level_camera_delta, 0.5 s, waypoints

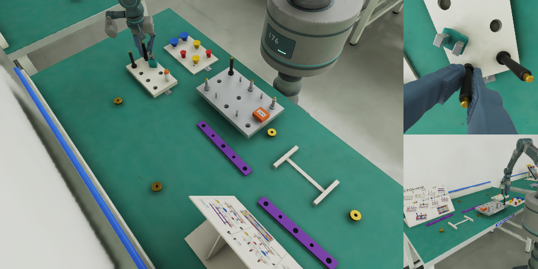R -263 773 903, -1 100 0, -100 -1 -7, 10. Base. Camera 1652, -3 84 54, 100 3 0

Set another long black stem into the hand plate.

R523402480500500500490 B500500500
